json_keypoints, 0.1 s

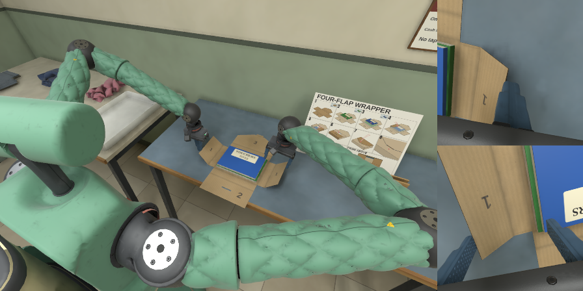R 678 -354 66, 1 10 -100, 5 99 10, 95. L 608 15 61, 0 -10 -99, 5 99 -10, 0. Base. Camera -29 -444 830, 63 35 -70, 45 -89 -4
{"right": {"points": [677.3, -365.5, 185.4, 675.0, -410.8, 60.3, 681.0, -296.4, 71.7]}, "left": {"points": [608.4, 27.3, 180.2, 608.5, 24.7, 59.8, 607.5, 4.8, 61.9]}, "base": [0.0, 0.0, 0.000]}

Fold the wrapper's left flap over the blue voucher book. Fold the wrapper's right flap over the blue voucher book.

{"right": {"points": [677.9, -360.2, 201.8, 676.2, -382.7, 70.8, 682.5, -273.0, 101.6]}, "left": {"points": [608.2, 17.6, 188.2, 607.0, -4.9, 70.0, 606.1, -24.1, 75.3]}}
